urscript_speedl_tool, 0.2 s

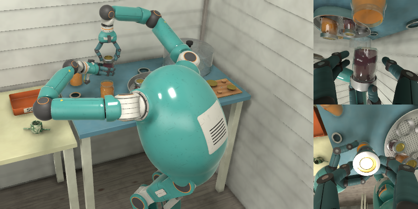R -207 809 1633, 0 100 1, 94 0 33, 54, tips 0 -35 145, 12 37 146, -12 36 146. L -215 865 1627, 62 35 71, -75 0 66, 77, tips 0 48 146, 12 -47 147, -12 -46 146. Base. Camera 1058, 3 55 83, 100 -5 0

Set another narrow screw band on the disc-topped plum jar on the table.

speedl(in_tool([0.000, 0.000, 0.000, 0.00, 0.00, 0.00]), a=5) # right
rq_move(176) # right
set_thumb([0.000, 0.000, 0.000]) # right
set_index([0.000, 0.000, 0.000]) # right
set_middle([0.000, 0.000, 0.000]) # right
speedl(in_tool([-0.004, -0.002, 0.029, 0.00, 0.00, 0.00]), a=5) # left
rq_move(99) # left
set_thumb([0.000, 0.000, 0.000]) # left
set_index([0.000, 0.000, 0.000]) # left
set_middle([0.000, 0.000, 0.000]) # left
set_base([0.000, 0.000, 0.00])
